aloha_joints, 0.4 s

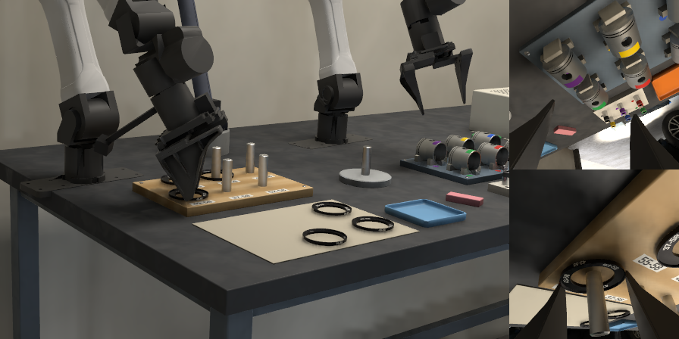R joints 4 -24 146 33 70 -37, 279 -254 29, 37 36 -86, -70 71 0, 59. L joints 7 -20 124 48 91 -41, 328 300 122, 47 -4 -88, 66 68 32, 75. Camera 1238 -1016 361, -71 66 -24, 67 74 5
[0.119, -0.352, 2.162, 0.843, 1.590, -0.714, 1.00, 0.062, -0.412, 2.552, 0.577, 1.227, -0.643, 0.79]

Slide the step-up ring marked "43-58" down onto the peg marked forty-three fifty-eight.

[0.119, -0.352, 2.162, 0.843, 1.590, -0.714, 1.00, 0.062, -0.438, 2.490, 0.654, 1.226, -0.645, 0.73]
